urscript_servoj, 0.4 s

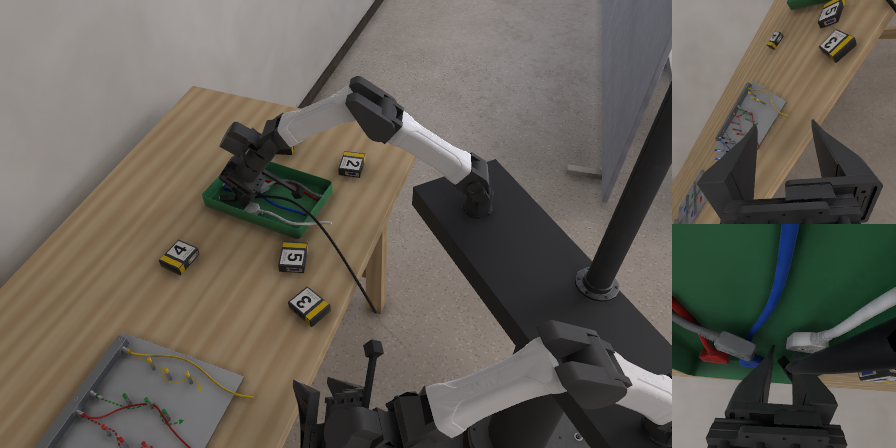R joints -31 55 65 26 95 8, 553 -607 20, 44 -36 -82, 64 77 1, 25. L joints 14 47 74 10 49 108, 600 15 155, 39 -77 -51, -82 -4 -57, 73. Camera 724 499 1096, -24 -64 -73, -92 39 -4
servoj([-0.5433, 0.9515, 1.1293, 0.4571, 1.6498, 0.1327]) # right
rq_move(171) # right
servoj([0.2489, 0.8245, 1.2994, 0.1773, 0.8594, 1.8874]) # left
rq_move(8) # left

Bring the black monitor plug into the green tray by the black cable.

servoj([-0.5349, 0.8443, 1.1269, 0.6086, 1.6659, 0.1610]) # right
servoj([0.2489, 0.8230, 1.2993, 0.1789, 0.8594, 1.8874]) # left
rq_move(0) # left
